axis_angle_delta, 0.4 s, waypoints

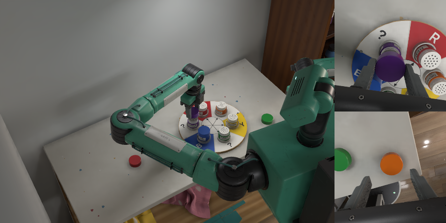R 433 -269 78, 0 1 -100, -1 -100 -1, 69. L 565 158 105, 0 -1 -100, 51 -86 1, 50. Base. Camera -598 686 1465, 65 -23 -73, -38 -92 -4

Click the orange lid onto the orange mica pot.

right position: 0.2 -0.2 -2.1; rotation: -1.00 -0.03 0.03 0.1
left position: 0.0 -0.1 -1.7; gripper: 3.9
base: 0.0 0.0 0.0
